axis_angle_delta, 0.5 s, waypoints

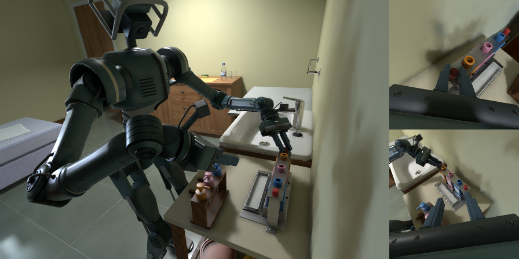R 500 -258 286, 42 73 -53, 87 -50 0, 43. L 608 91 136, 52 -62 -58, -77 -64 -1, 18. Base. Camera 642 -641 546, -45 79 -42, 88 46 -8

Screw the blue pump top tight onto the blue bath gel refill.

right position: -0.1 0.0 -0.1; rotation: -0.48 0.34 -0.81 0.5
left position: 0.0 0.0 0.2; rotation: -0.16 -0.21 -0.96 0.8; gripper: 3.0
base: 0.0 0.0 0.0
